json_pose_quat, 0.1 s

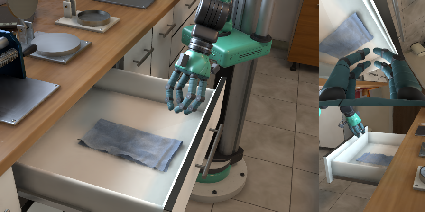R 615 471 900, 44 17 -88, -6 98 16, 7, tips 19 -11 147, 18 11 147, -18 12 147, -18 -11 147. Camera 1143 1090 1433, -50 -67 -55, -82 57 5
{"arm": {"position": [0.615, 0.471, 0.900], "rotation": [0.230, -0.011, 0.969, 0.087], "gripper": 0.007, "thumb": [0.019, -0.011, 0.147], "index": [0.018, 0.011, 0.147], "middle": [-0.018, 0.012, 0.147], "ring": [-0.018, -0.011, 0.147]}}

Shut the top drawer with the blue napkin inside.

{"arm": {"position": [0.584, 0.485, 0.909], "rotation": [0.213, 0.125, 0.965, 0.088], "gripper": 0.000, "thumb": [0.019, -0.006, 0.147], "index": [0.018, 0.005, 0.147], "middle": [-0.018, 0.007, 0.147], "ring": [-0.018, -0.005, 0.147]}}
